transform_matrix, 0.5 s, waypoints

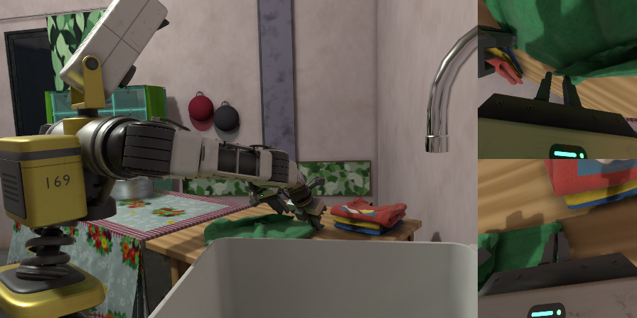R 708 -133 17, 59 3 -81, -1 -100 -4, 5. L 704 -1 51, 61 -26 -75, 1 95 -32, 22. Base. Camera -337 -827 400, 71 70 -12, 70 -71 -5
right matrix: 0.808 -0.006 0.590 0.708 -0.030 -0.999 0.031 -0.133 0.589 -0.043 -0.807 0.017; gripper: 0.005
left matrix: -0.790 0.009 0.612 0.704 -0.190 0.947 -0.259 -0.001 -0.582 -0.321 -0.747 0.051; gripper: 0.022
base: 0.000 0.000 0.000

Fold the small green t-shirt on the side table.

right matrix: 0.812 -0.005 0.584 0.707 -0.030 -0.999 0.033 -0.132 0.583 -0.044 -0.811 0.011; gripper: 0.007
left matrix: -0.823 0.005 0.568 0.687 -0.114 0.978 -0.175 0.031 -0.557 -0.209 -0.804 0.086; gripper: 0.027
